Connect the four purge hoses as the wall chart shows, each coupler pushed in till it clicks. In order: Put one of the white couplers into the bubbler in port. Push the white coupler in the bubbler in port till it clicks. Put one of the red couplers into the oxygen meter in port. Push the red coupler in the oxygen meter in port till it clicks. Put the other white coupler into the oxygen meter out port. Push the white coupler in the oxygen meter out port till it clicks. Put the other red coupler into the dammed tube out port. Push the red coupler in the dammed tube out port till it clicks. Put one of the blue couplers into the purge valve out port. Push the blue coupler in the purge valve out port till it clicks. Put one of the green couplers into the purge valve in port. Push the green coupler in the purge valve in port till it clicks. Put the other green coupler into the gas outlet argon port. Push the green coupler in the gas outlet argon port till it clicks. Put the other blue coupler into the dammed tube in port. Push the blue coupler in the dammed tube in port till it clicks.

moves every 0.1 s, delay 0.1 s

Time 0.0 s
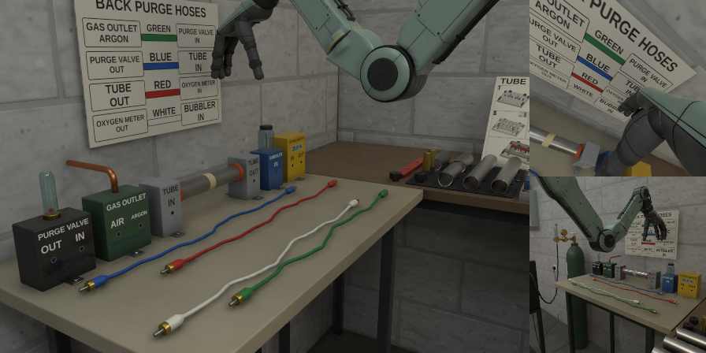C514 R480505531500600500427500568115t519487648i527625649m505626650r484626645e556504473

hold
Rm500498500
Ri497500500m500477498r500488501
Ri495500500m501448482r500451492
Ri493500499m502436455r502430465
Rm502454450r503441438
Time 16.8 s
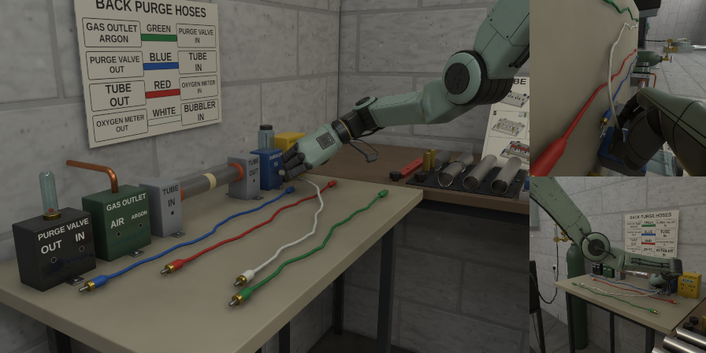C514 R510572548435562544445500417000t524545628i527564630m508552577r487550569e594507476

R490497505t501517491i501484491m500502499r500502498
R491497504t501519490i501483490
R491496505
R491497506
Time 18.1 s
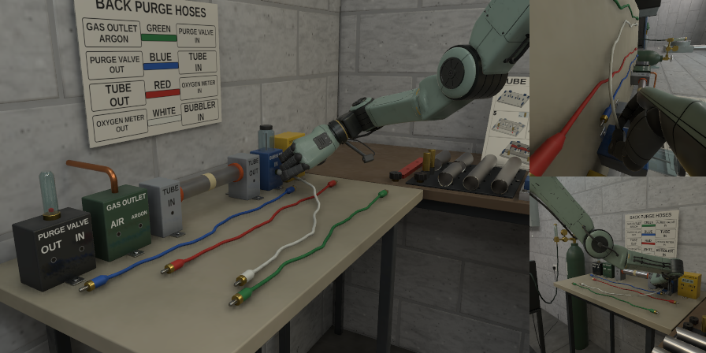C514 R509572549435562544445500417000t523545627i525564629m508554576r486552567e593505478

R498496501t499495501i499508501m500497508r500497508
R500495500t499491501i498513501m500496509r500499506
R502491499t498490502i498514502m500499509r500499507
R504488497t498492501i499508501r500499506
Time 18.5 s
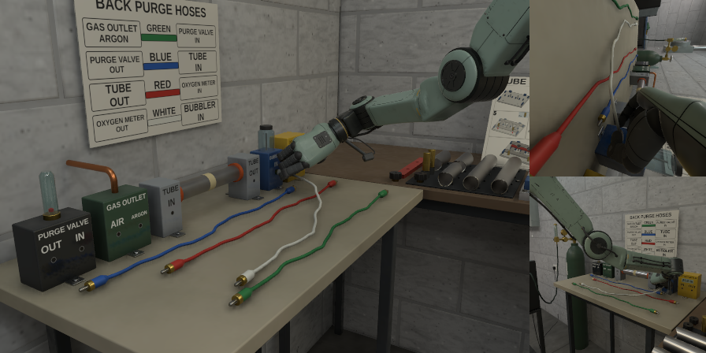C514 R509571549435562544445500417004t523539628i524574630m508551585r487550574e594506477

R505479497t500498501i500502501
R506472497500501500500i500499500
R507472498500505500500t500502500
R508478499500509501500
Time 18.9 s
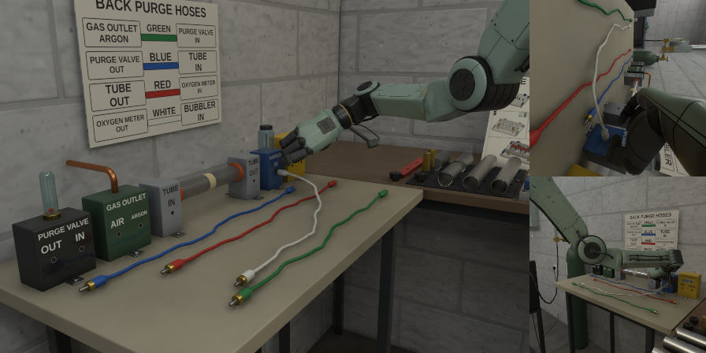C514 R511561548436562545443501418011t522535629i523578631m508553589r487548580e596509472

R508487500500513501500
R509495502500516500500
R510499503500518500500
R510500503500519501500
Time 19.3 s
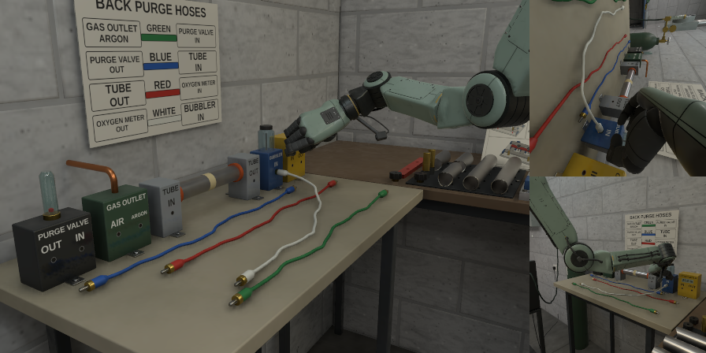C514 R516556549446562557427501431010t522536629i523577630m508553589r487548580e600516463

R510502503500519501500
R510502503501519500500
R510503503501519500500
R510503502501519500500
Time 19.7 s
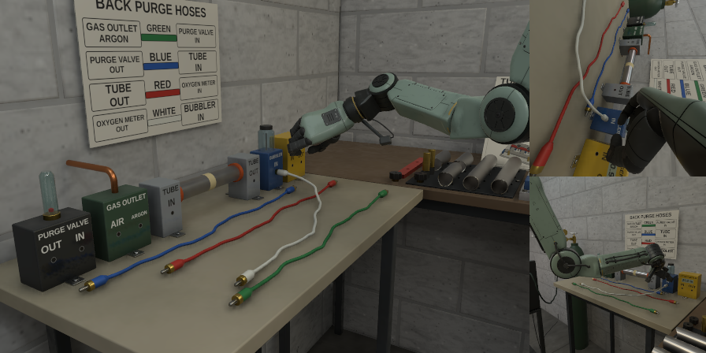C514 R521557551465562570411500455010t522536629i523577630m508553589r487548580e604520452

R510504503501519500500
R510505503500519500500
R510505503500519500500
R510505503501519500500
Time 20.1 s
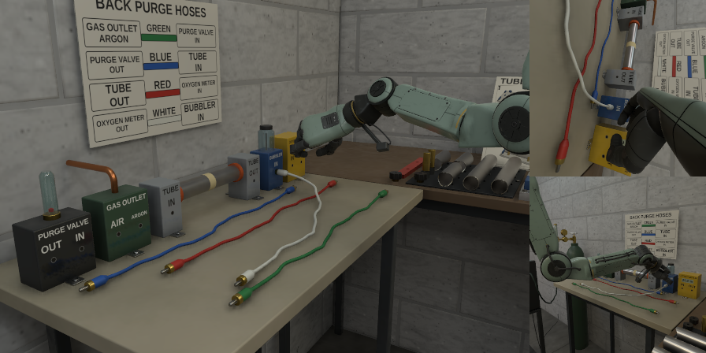C514 R526559553486562577402500482010t522536629i523577630m508553589r487548580e606523444

R510506503501519500500
R510506502500519499500
R509505502500519499500
R509505503501518500500
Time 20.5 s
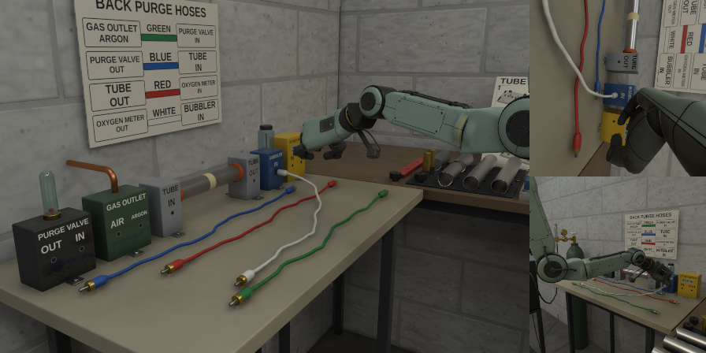C514 R532561554509562578401500511010t522536629i523577630m508553589r487548580e606524439

R510506503501518500500
R510506503500519499500
R510505503500519499500
R509504503500517499500
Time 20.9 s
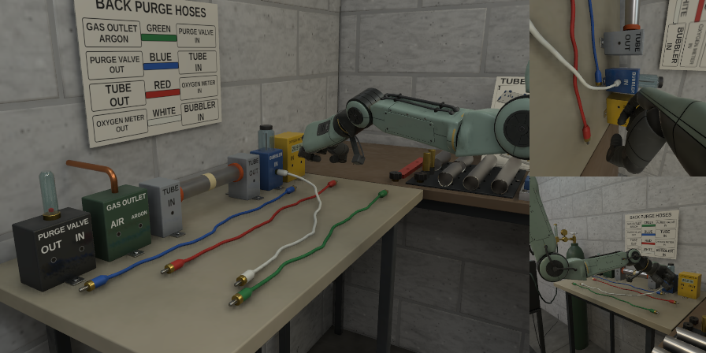C514 R538563556532562572409500541010t522536629i523577630m508553589r487548580e603524439

R507502503500513499500
R505501502500509500500
R502501501500505500500
hold
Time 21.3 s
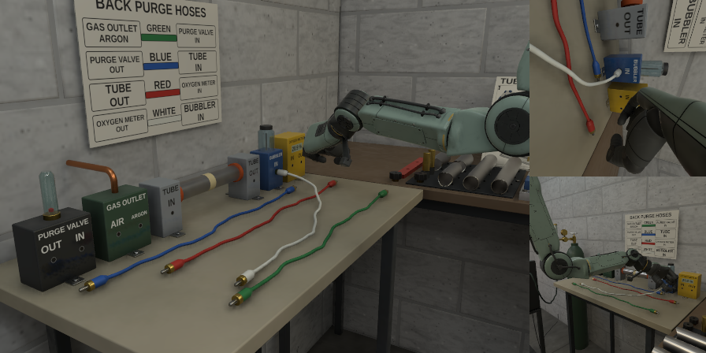C514 R540564556542562566415500553010t522536629i523577630m508553589r487548580e601523440

hold
hold
R500502500
R500507500e500508500
R500514500e500515500
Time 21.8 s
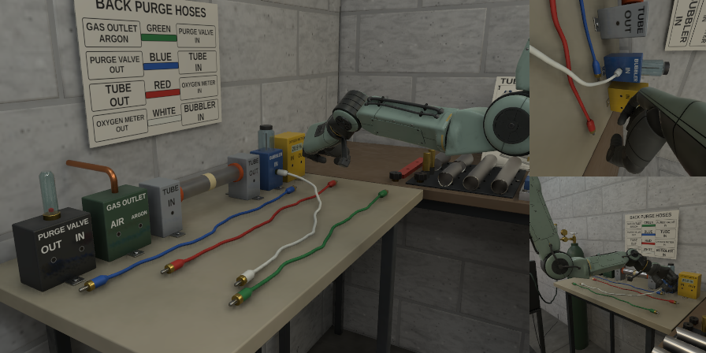C514 R540565556543562566416500554010t522536629i523577630m508553589r487548580e600524441

R500516500e500517499
R500511500e500512500
hold
hold
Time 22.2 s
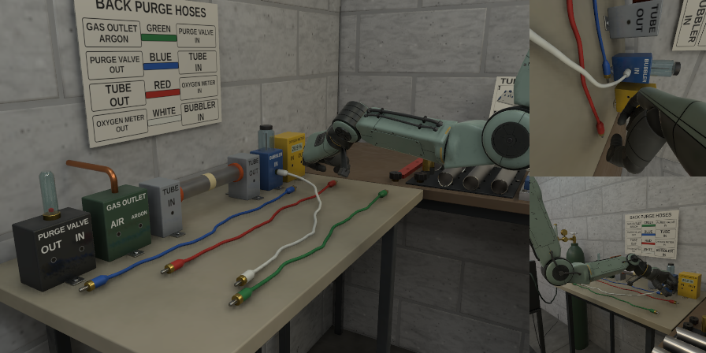C514 R540570556543562566416500554010t522536629i523577630m508553589r487548580e600529441

hold
hold
R501506500
R501511500500501500500
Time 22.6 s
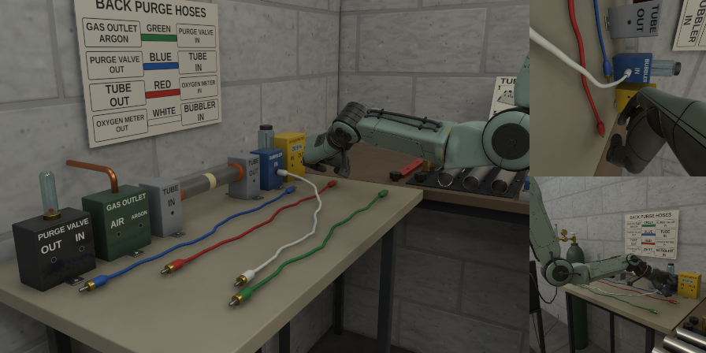C514 R540571556542562566416500554010t522536629i523577630m508553589r487548580e601529441

R501516500
R501518500501501500500
R501516500
R500512500
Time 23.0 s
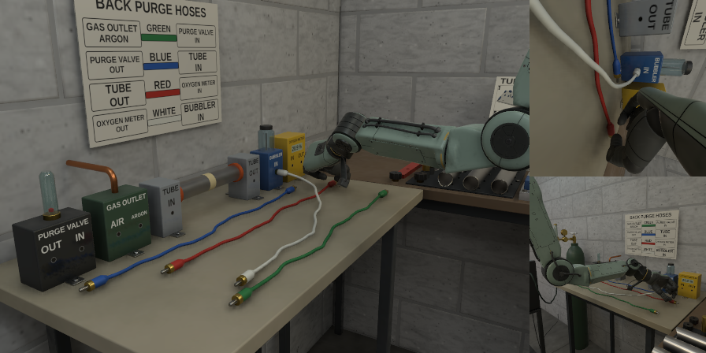C514 R541577556544561566417500555010t522536629i523577630m508553589r487548580e600529441

R500508500
R500505500
Rt501499500
Rt501501499i500498499m500500499r500500499
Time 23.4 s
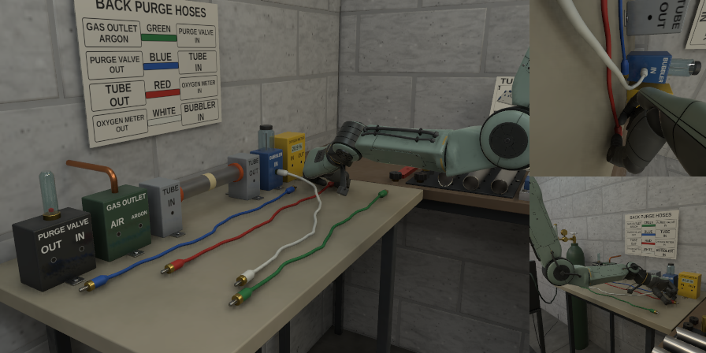C514 R541580556543561566417499555009t522536629i523577630m508553589r487548580e600529441

Rt501503498i501495498m500500496r500500496
hold
R501503499t501504499i501496499m500500496r500500496
Rt501507498i501493498m500500496r500500497
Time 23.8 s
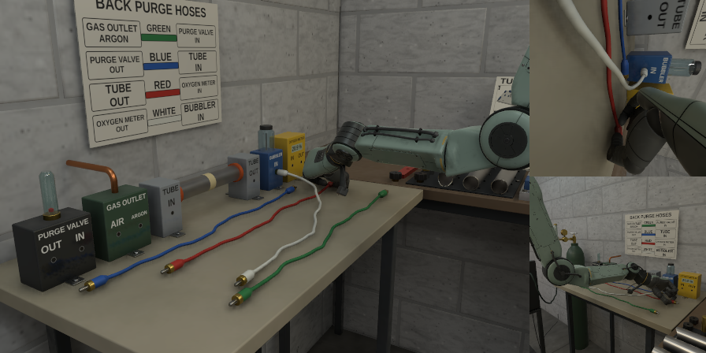C514 R540580557543561566417499555006t522538627i524574629m508553586r487548577e600529441

Rt501510496i501490496m500500496r500500497
R501500499i501491497m500500496r500500497
R501498499499500499500t501510496i502490496m500500496r500501497
R501494500499498499500t501509497i502491497r500501497
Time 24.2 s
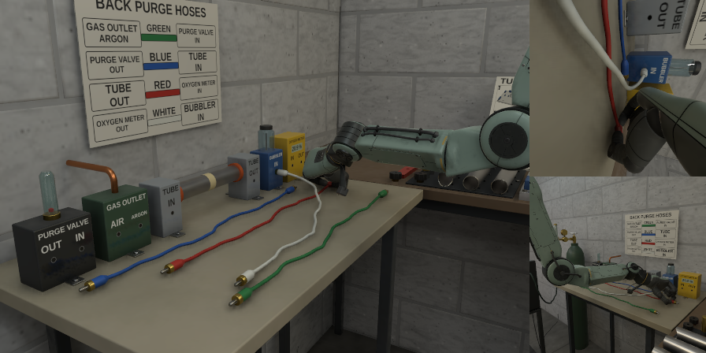C514 R541580556544561566417500555002t522541627i524572629m508553580r487548572e600529441

R500490501500495499500t501505498i501495498m500500497r500501497
R499490501499490499500t500504499i500496499m500501497r500501497
R498491501499485499500t500504498i500496498r500501498
R498493502499484499500t500506497i501494497r500502498
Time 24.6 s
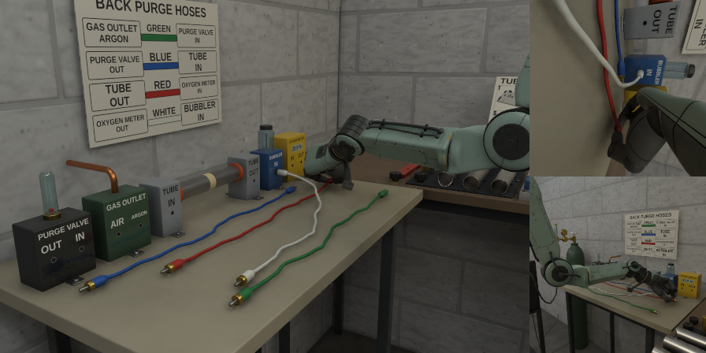C514 R540577557539561569412502548002t523541628i524571630m508553577r487550569e602529440

R498496502499484499500t501507496i502493496
R498496502499484499500t501509496i502491496
R499496502500484499500t501510495i502490495
R499496502500484498500t501511495
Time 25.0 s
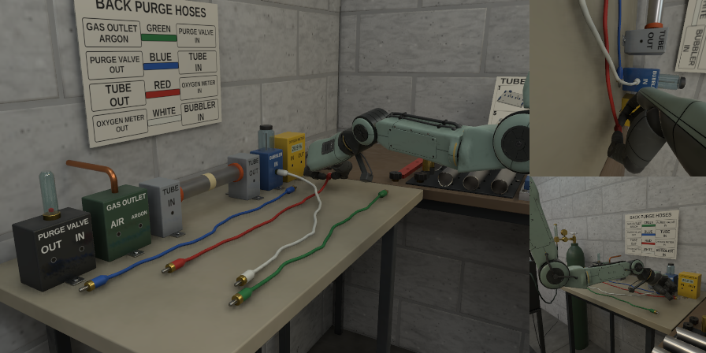C514 R539575558522562575403504525002t523541628i525571630m508554576r487552567e605530439

R499497501499483498500t501512495i501488495
R498497502499482498500
R498497502500482498500i502488494
R498497502500481498500
